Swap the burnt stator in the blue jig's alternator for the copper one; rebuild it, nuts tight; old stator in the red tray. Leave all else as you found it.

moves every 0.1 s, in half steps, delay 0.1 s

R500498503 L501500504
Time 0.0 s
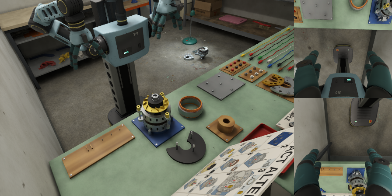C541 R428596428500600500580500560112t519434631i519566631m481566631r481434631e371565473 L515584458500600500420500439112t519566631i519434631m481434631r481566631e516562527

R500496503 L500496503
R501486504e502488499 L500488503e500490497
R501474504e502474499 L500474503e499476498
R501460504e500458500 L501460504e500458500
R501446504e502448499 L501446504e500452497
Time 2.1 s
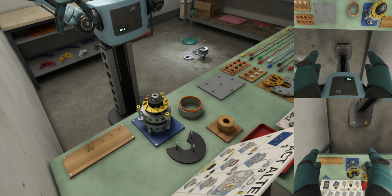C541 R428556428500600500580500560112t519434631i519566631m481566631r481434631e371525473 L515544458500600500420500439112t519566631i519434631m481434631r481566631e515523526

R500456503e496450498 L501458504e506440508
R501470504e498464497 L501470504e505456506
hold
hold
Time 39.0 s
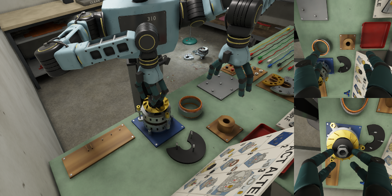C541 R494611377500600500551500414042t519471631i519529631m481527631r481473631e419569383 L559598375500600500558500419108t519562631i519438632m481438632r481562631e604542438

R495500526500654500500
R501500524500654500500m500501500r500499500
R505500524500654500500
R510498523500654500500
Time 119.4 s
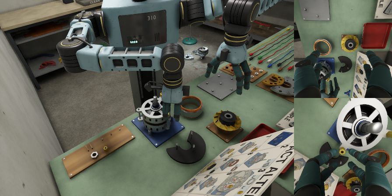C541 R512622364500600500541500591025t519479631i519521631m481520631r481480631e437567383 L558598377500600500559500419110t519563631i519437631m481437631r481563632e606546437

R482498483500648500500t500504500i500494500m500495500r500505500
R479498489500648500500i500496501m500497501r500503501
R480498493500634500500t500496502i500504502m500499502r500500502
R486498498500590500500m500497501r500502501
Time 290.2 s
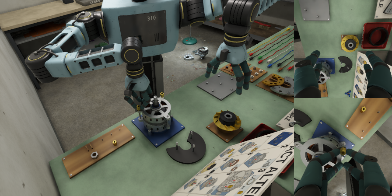C541 R482622382500600500403500526016t519484630i519516631m481509629r481491629e406576387 L558598377500600500559500419108t519562632i519438631m481438631r481563631e605545437

R477500500500364500500m500509501r500491501
R475498497500348500500m500505501r500494501
R476498491500342500500
R477498487500340500500m500502500
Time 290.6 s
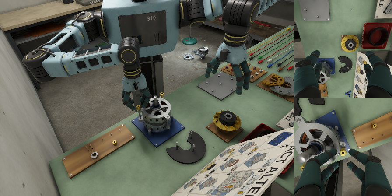C541 R479622382500600501410500457026t519479631i519521631m481519631r481480631e403576388 L558598377500600500559500419108t519562632i519438631m481438631r481563631e605545437

R481500482499340498500
R487500480499340498500m500501500
R493500478500340500500
R497500477500340500500
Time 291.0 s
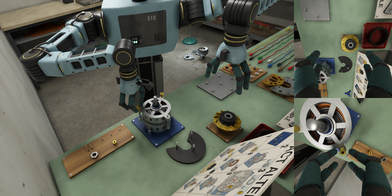C541 R477623379500600501475501403026t519479631i519521631m481521631r481479631e401575389 L558598377500600500559500419108t519562632i519438631m481438631r481563631e605545437

R503498478500340500500t500508498i500489497m500489497r500511497
R509498478500340500500t500505500i500496500m500496500r500504500
R514498482499338498500t500504501i500497501m500497501r500503501e517492492
R516500485499348498500t500503501i500498502m500498502r500502502e517492492
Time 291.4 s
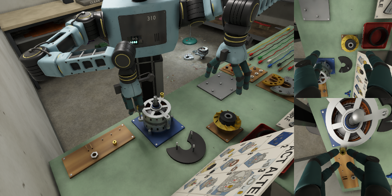C541 R477622375500600501559501419015t519484631i519516630m481515630r481485630e403575388 L558598377500600500559500419108t519562632i519438631m481438631r481563631e605545437

R514500492499392498500t500505500i500497501m500497501r500503501e515492493
R508498497498444501500t500505500i500495500m500495500r500505500
R501498502498484501500t500508496i500488495m500488495r500512495
R497500502500510500500t500522488i500468481m500469481r500531481
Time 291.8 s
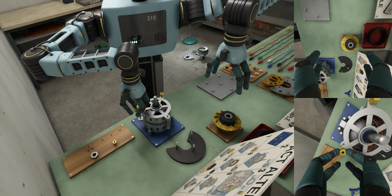C541 R479622373500600500593500463010t519487632i519513631m481512631r481488631e405573387 L558598377500600500559500419108t519562632i519438631m481438631r481563631e605545437

R490500507500554500500t500531478i500457464m500460465r500540465
R486498511500600500500t500528482i500460469m500467473r500533473
R483498518500636500500t499528482i500459468m500467473r500533473
R486498521500652500500t499530480i500457464m500465469r500535469
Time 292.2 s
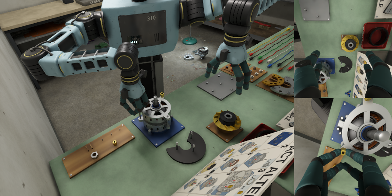C541 R478623374499600500576501436006t519489630i519512630m481505627r481495628e403574388 L558598377500600500559500419108t519562632i519438631m481438631r481563631e605545437

R488498524500658500500i500457463r500536469
R494498525500660500500
R499498526500662500500
R504498525500662500500
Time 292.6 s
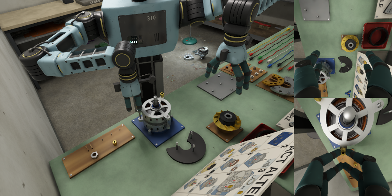C541 R476623378500600500501500400006t518490630i519511630m481505627r481496628e401575388 L558598377500600500559500419108t519562632i519438631m481438631r481563631e605545437

R510498523500662500500
R513498520500660500500e514500495
R518498517500660500500
R520498513499660498500
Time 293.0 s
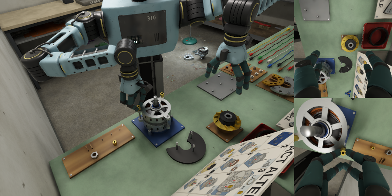C541 R478623381500600500424500435006t518489630i519511630m481505627r481496628e403576388 L558598377500600500559500419108t519562632i519438631m481438631r481563631e605545437

R522498506499662498500
R522498503499654498500t501524486i500464475m500471478r500529478
R516498501500608500500t500509496i500486494m500489494r500511494
R506498501500558500500t500499500i500501500m500501500r500499500
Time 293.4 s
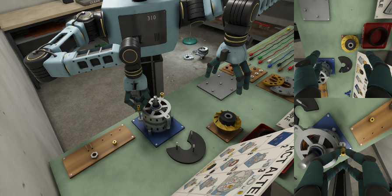C541 R482623382500600500401500515006t518489630i519512630m481505628r481495628e406577387 L558598377500600500559500419108t519562632i519438631m481438631r481563631e605545437

R500498503500516500500t500497500i500503500m500503500r500497500
R495498504499490498500t500496500i500505500m500504500r500496500
R490498503499444498500t500492500i500508499m500510501r500490501
R481498502500400500500t500492500i500506500m500511502r500489502
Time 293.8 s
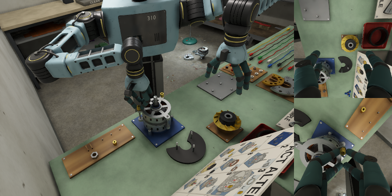C541 R482623382500600500404500526015t518485630i519516631m481509628r481491628e406577387 L558598377500600500559500419108t519562632i519438631m481438631r481563631e605545437

R477500500500364500500t500496500m500509502r500490502
R475500497500348500500t500499501m500506502r500494502
R476500491500342500500
R477500487500340500500r500498501
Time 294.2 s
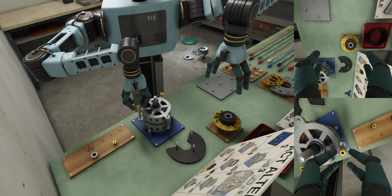C541 R479623382500600500410500457026t518479631i519521631m481519630r481481631e403576388 L558598377500600500559500419108t519562632i519438631m481438631r481563631e605545437

R482500483500340500500
R487498480500340500500m500501500
R493498478500340500500
R497498477500340500500t501501500r500501500
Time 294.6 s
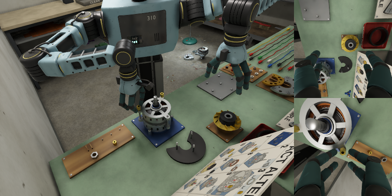C541 R476623379500600500475500403026t518479631i519521631m481520631r481479631e401575389 L558598377500600500559500419108t519562632i519438631m481438631r481563631e605545437

R503500478500340500500t501507498i500491497m500490497r500510497
R509500478500340500500t500505500i500496500m500496500r500505500
R514500482500338500500t500504500i500497501m500497501r500504500
R516498485499348498500t500503500i500499501m500498501r500502501
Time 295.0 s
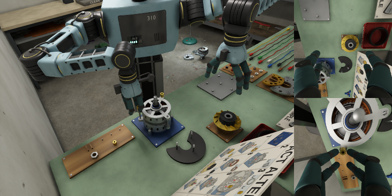C541 R477623375500600501559501419016t519484631i519516630m481516630r481485630e403575388 L558598377500600500559500419108t519562632i519438631m481438631r481563631e605545437

R514498492499392498500t500504500i500497501m500497501r500504501e515492493
R508498497499444498500t500504500i500496500m500496500e509490496
R501498502500484500500t500499500i500496500m500495500r500504500
R497500502498510501500t500503499i500496499m500496499r500504499
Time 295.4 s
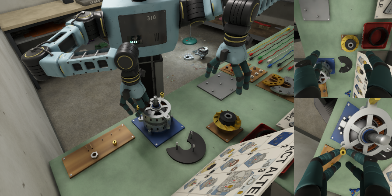C541 R479623373500600500593500463012t519487631i519514631m481513631r481488631e404574387 L558598377500600500559500419108t519562632i519438631m481438631r481563631e605546437

R490500507500554500500t500518492i500475487m500476487r500525486
R484500512500600500500t500527484i500462474m500465474r500536473
R483498518500636500500t500521489i500470482m500476484r500525483
R484498522500652500500t500515493i500476487m500482490r500518489
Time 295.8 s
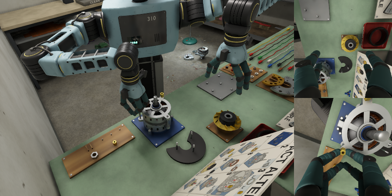C541 R478623374500600500576500435007t519489630i519512630m481505628r481496628e403574388 L558598377500600500559500419108t519562632i519438631m481438631r481563631e605546437

R488498524500658500500t500518491i500472483m500478486r500522486
R494498525500660500500t500521489i500468480m500475483r500526482
R499498526500660500500t500523487i500465476m500471479r500529479
R505498526500660500500t500526484i500462472m500468475r500532474
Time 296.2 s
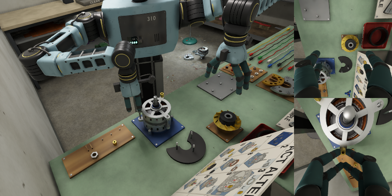C541 R476623378500600500501500400007t519489630i519512630m481506628r481496628e401575388 L558598377500600500559500419108t519562632i519438631m481438631r481563631e605546437

R510498523500662500500t500528482i500460468m500466471r500534471
R513498520500662500500
R518498517500662500500m500466472
R521498511500660500500i500460468m500466471r500534470
